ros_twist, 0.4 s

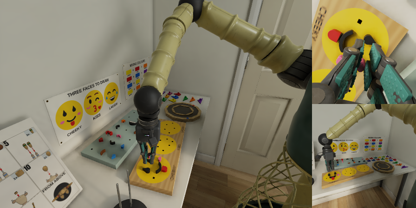R 705 -148 89, 0 -1 -100, 97 -22 0, 12. Base. Camera 751 277 510, -15 -89 -43, -99 16 0

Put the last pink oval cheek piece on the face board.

twist: {linear: {x: -0.010, y: 0.128, z: -0.043}, angular: {x: 0.02, y: 0.00, z: -0.50}}
gripper: {position: 0.007}
cmd_vel: {linear: {x: 0.000, y: 0.000}, angular: {z: 0.000}}
